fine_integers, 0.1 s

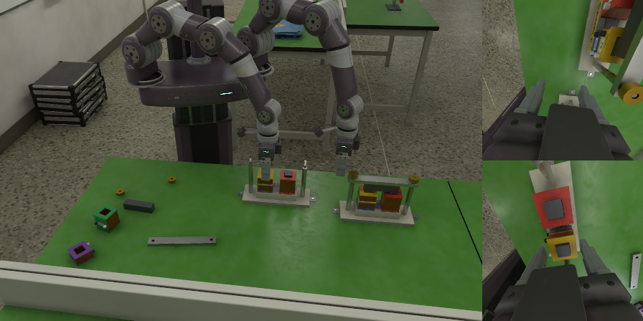R 324 177 113, 0 -1 -100, 95 -32 0, 67. L 362 423 124, 0 0 -100, 92 -40 -1, 67. Base. Camera 1422 -86 948, -81 13 -58, 17 98 -2
32439,17734,11333,25470,18351,-104,6718,36190,42302,12392,-26200,-17236,36,6716,0,0,0

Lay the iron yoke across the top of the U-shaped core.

32713,16872,15137,25466,18352,-124,6718,36009,40322,15766,-26199,-17240,48,6716,9,-1,-1
